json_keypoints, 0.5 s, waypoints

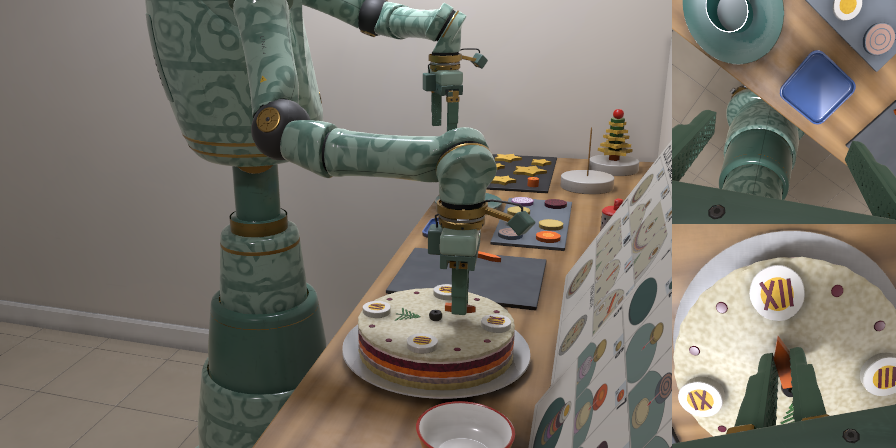R 269 -605 937, 0 0 -100, -38 -93 0, 12. L 411 -11 1072, 0 0 -100, 0 -100 0, 110. Base. Camera -25 -1534 1391, 12 94 -32, 99 -14 -3
{"right": {"points": [268.8, -604.3, 1057.1, 275.2, -589.7, 937.1, 262.9, -619.7, 937.1]}, "left": {"points": [411.5, -10.9, 1192.3, 411.5, -75.9, 1072.3, 411.5, 54.1, 1072.3]}, "base": [0.0, 0.0, 0.000]}

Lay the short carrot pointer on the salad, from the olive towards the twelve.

{"right": {"points": [267.6, -604.3, 1041.7, 277.9, -583.2, 921.7, 260.2, -626.1, 921.6]}, "left": {"points": [411.8, -10.8, 1192.2, 411.7, -75.8, 1072.2, 411.7, 54.2, 1072.2]}, "base": [0.1, -0.1, 0.000]}
